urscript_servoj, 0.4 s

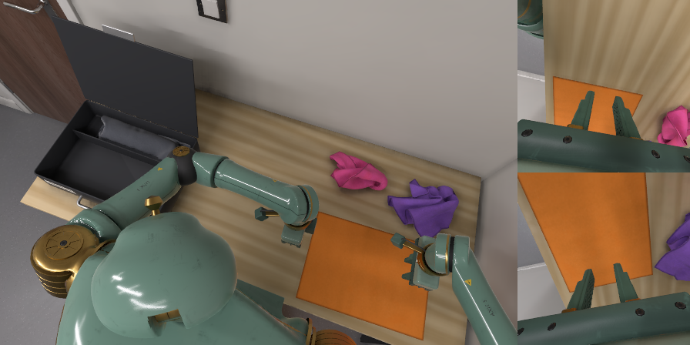R joints 120 90 -124 123 -125 95 -88, 351 -421 945, 2 1 -100, 100 5 2, 31. L joints 74 -6 -80 98 108 -121 52, 336 -126 946, 0 -12 -99, 100 4 0, 30. Torso joints 330. Base. Camera 76 -100 1838, 39 13 -91, 36 -93 2
servoj([2.0933, 1.5735, -2.1635, 2.1463, -2.1847, 1.6566, -1.5323]) # right
rq_move(182) # right
servoj([1.2879, -0.1014, -1.3966, 1.7042, 1.8818, -2.1074, 0.9092]) # left
rq_move(185) # left
set_torso([0.330])
set_base([0.000, 0.000, 0.0000])

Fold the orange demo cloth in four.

servoj([2.0241, 1.6479, -2.1600, 1.9496, -2.1682, 1.5926, -1.7722]) # right
rq_move(186) # right
servoj([1.1980, -0.2738, -1.4193, 1.4638, 1.7067, -2.0061, 0.7854]) # left
set_base([0.000, 0.000, -0.0001])
